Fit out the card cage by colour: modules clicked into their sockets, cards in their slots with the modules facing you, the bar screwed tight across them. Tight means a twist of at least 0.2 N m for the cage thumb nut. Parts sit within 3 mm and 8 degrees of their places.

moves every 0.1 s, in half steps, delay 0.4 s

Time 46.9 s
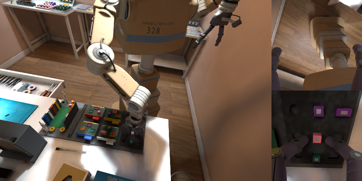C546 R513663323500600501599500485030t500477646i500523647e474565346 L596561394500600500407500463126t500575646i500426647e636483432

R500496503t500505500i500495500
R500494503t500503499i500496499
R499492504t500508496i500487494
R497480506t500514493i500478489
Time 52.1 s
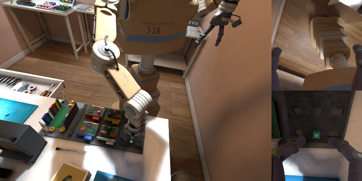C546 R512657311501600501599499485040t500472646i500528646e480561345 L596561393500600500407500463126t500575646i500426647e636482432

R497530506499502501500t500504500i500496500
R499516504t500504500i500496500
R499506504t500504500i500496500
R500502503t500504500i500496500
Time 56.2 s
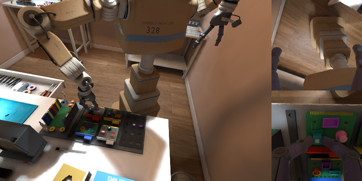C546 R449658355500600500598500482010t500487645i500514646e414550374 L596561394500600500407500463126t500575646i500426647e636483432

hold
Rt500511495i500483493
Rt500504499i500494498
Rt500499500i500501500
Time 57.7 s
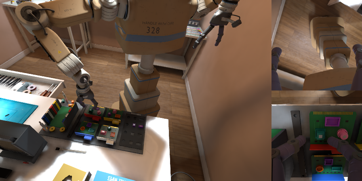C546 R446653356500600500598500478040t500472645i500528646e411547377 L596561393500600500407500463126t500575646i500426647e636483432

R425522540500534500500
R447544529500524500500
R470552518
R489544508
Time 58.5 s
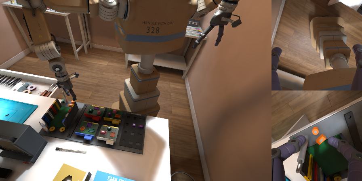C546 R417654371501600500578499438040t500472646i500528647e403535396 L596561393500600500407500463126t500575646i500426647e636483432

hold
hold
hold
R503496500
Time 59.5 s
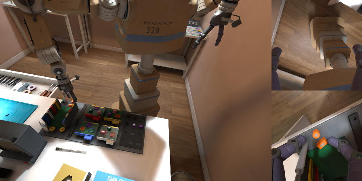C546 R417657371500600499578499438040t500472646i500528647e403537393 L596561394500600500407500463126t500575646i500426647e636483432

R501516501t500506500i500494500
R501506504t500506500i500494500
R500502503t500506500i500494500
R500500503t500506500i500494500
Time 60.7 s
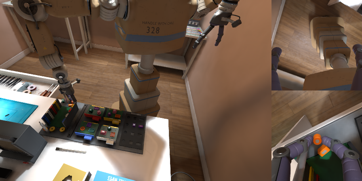C546 R417664371500600500578500437012t500487647i500515647e405541388 L596561394500600500407500463126t500575646i500426647e636483432

R504412499
R516412482501496499500e491472542
R529424458501492499500
R544454431500488500500
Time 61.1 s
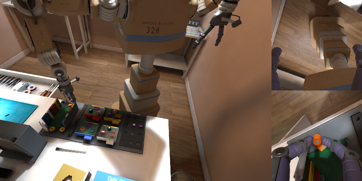C546 R416660371500600500578500437010t500487646i500514646e404539391 L596561393500600500407500463126t500575646i500426647e636483432

R557480413500486500500
R565500403500484500500
R564510406500484500500
R563526407500484500500
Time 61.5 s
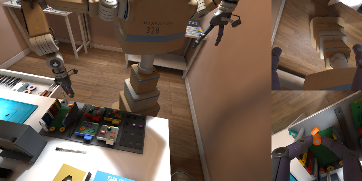C546 R420642365500600500580500440010t500487646i500513646e402532399 L596561394500600500407500463126t500575646i500426647e636483432

R559540414499486501500
R556546417499486501500e564548414
R549544427499488501500
R534540449499490501500
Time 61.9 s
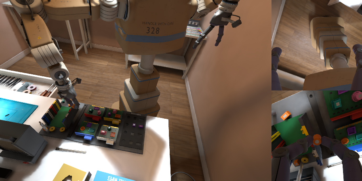C546 R431642348500600500586500448010t500487646i500513646e407541384 L596561393500600500407500463126t500575646i500426647e636483432

R520538475
R509520492
hold
hold
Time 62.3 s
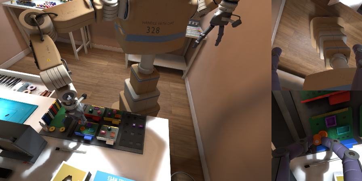C546 R443651330500600501590500457010t500487646i500513646e419550367 L596561393500600500407500463126t500575646i500426647e636482432

hold
R500504503499498499500
R499512501
R500512503
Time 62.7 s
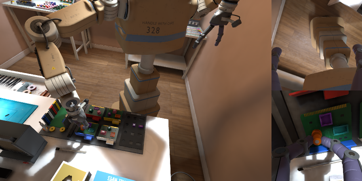C546 R445657326500600501591501459010t500487646i500513646e423554363 L596561394500600500407500463126t500575646i500426647e636482432

R500510503
R501506504
R500504503
hold
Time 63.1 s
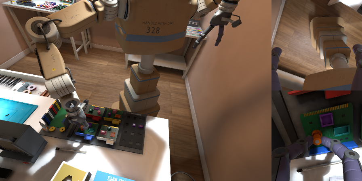C546 R445659326500600500592500460010t500487646i500513646e424555363 L596561394500600500407500463126t500575646i500426647e636482432

hold
hold
Rt500513495i500482493
R500496503t500504498i500494498
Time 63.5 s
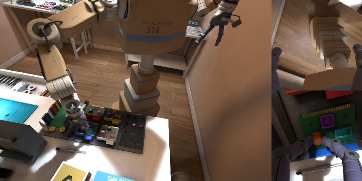C546 R445661326500600500592500460010t500487646i500513646e424556363 L596561394500600500407500463126t500575646i500426647e636482432

Rt500499500i500501500
Rt500497500i500503500
R501494501t500495500i500504500
R503490503t500487500i500512500
R501474504t500489500i500510500
R497456506499498501500t500493500i500507500
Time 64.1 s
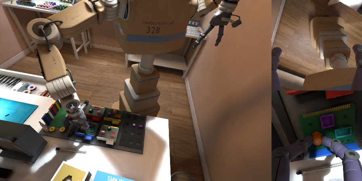C546 R445660326500600500592500460012t500487646i500514647e424556363 L596561393500600500407500463126t500575646i500426647e636482432

R484438518497492500500i500502500
R470428535497484500500
R454428553496476501500
R446438565494472503500
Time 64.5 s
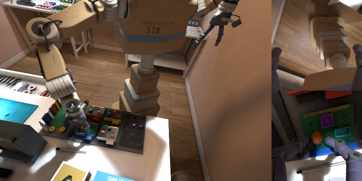C546 R445660326500600500592500460028t500477646i500522647e423555363 L596561393500600500407500463126t500575646i500426647e636482432

R436454574493466501500
R430470580493464501500
R427476583493464501500e460454599
R429478581492464500500e469454603
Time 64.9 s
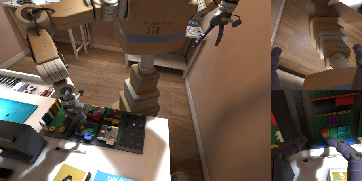C546 R441647331500600498594499467036t500473646i500526647e414547372 L596561393500600500407500463126t500575646i500426647e636482432

R427478583493462499500e479452602
R427478583493462499500e489452600
R426480581492462500500
R430490577492464500500
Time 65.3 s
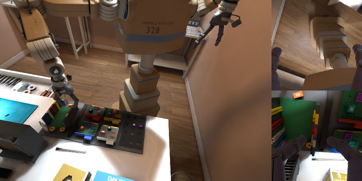C546 R425638348499600492600500494036t500473646i500526647e404536391 L596561394500600500407500463126t500575646i500426647e636483432

R443524565493472499500
R460562545496480499500
R480584522
R494588508500496500500e493558456
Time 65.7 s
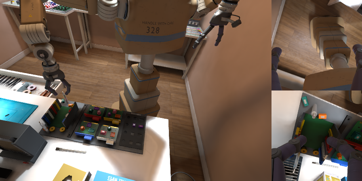C546 R410635364503599487598500520036t500473646i500526647e401526413 L596561394500600500407500463126t500575646i500426647e636483432

R501572501
R501548501
R501524504
hold
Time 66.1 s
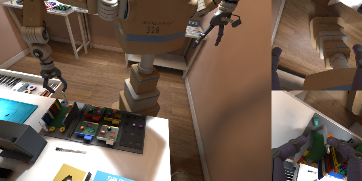C546 R401646374507598484594499535036t500473646i500526647e401529415 L596561394500600500407500463126t500575646i500426647e636483432

hold
hold
R503516497499488501500t500505500i500495500
R504532496499478501500e508518445
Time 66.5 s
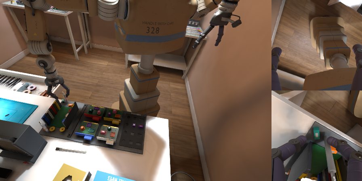C546 R401657374507599484593499536036t500473646i500526647e400537408 L596561393500600500407500463126t500575646i500426647e636483432

R504528493499480501500t500505500i500495500e509516444
R501516499500488500500t500505500i500495500e509510463
R501506501t500505500i500495500e504506479
Rt500505500i500495500e503502486
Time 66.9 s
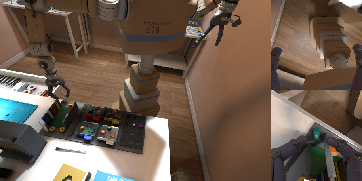C546 R401660373507598484592500540032t500476646i500524647e400537406 L596561394500600500407500463126t500575646i500426647e636483432

R501498501t500505500i500494500
Rt500505500i500494500
R501498501t500505500i500494500e500500489
Rt500505500i500494500e503498489
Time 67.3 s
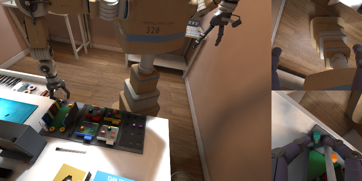C546 R401664373508598485588500547020t500482646i500518647e402540398 L596561393500600500407500463126t500575646i500426647e636483432

R501494504t500503499i500495498
R500490503t500509495i500486493
R500478503t500515492i500478488e499484507 Le499500499
R500462506t500516492i500477488e498468516
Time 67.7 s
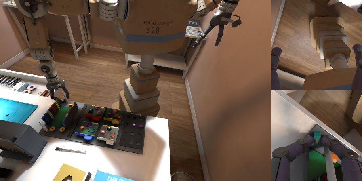C546 R401664372508598485588500547009t500487646i500513647e402540396 L596562394500600500407500463126t500575646i500426647e636483432

R500436506e495450532
R500414503e495438552
R501398501e501426561
R504390499500498500500e508426557
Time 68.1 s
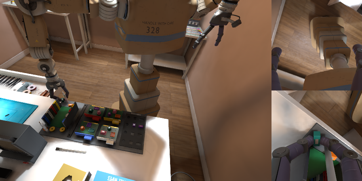C546 R401662373508598485588500547007t500488646i500511646e402538397 L596561394500600500407500463126t500575646i500426647e636483432

R524406482500488500500e511444534
R548428461501478499500
R570464443501468499500
R578498434500464500500
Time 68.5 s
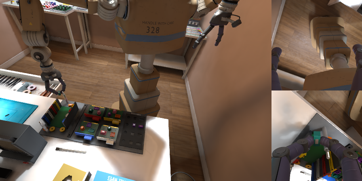C546 R401646373508598484588500547006t500488645i500511646e402525407 L596561394500600500407500463126t500575646i500426647e636483432

R585518430499460499500
R585526430499460499500
R584530431500460500500
R581530434500462500500
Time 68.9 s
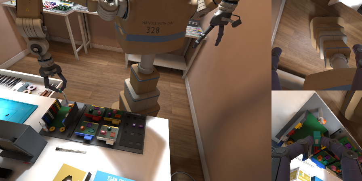C546 R411632364510599487579500562006t500488645i500511646e403517409 L596561394500600500407500463126t500575646i500426647e636483432

R581532434500462500500
R581538434500464500500
R578542434499464501500
R578542434497464500500
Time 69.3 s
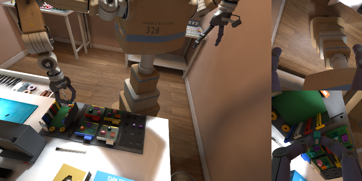C546 R429638349514599490558500581006t500488645i500511646e403528395 L596561393500600500407500463126t500575646i500426647e636483432

R573538440497466500500
R566536447499470501500e560554438
R548534464499478501500
R526530480499488501500
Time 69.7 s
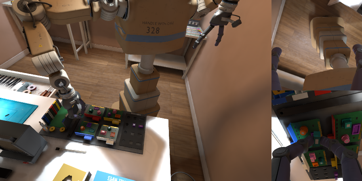C546 R443646337516599494537499593006t500488645i500511646e409545379 L596561393500600500407500463126t500575646i500426647e636483432

R510520493
R503506500
hold
hold
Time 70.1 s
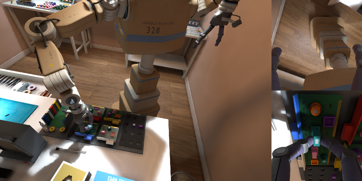C546 R457655325517598498516500599006t500488645i500511646e420556367 L596561393500600500407500463126t500575646i500426647e636482432

hold
R500496503500498500500
R501500504
R501506504
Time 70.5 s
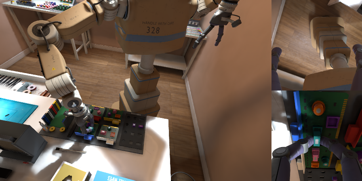C546 R457657324517599497515500599006t500488645i500511646e423559366 L596561394500600500407500463126t500575646i500426647e636482432

R503510503
R501510501
R500508503500500500500
R500506503
hold
